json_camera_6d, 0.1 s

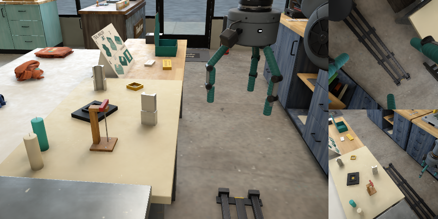R 176 -18 642, 0 89 45, -100 0 0, 128. Base. Camera 566, 0 -89 -45
{"arm": {"position": [0.176, -0.018, 0.642], "rotation": [0.004, 0.452, -0.892, -1.000, 0.003, -0.003], "gripper": 0.128}, "base": [0.000, 0.000, 0.000]}

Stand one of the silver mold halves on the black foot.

{"arm": {"position": [0.175, -0.018, 0.643], "rotation": [0.004, 0.451, -0.893, -1.000, 0.003, -0.003], "gripper": 0.128}, "base": [0.030, -0.005, 0.040]}
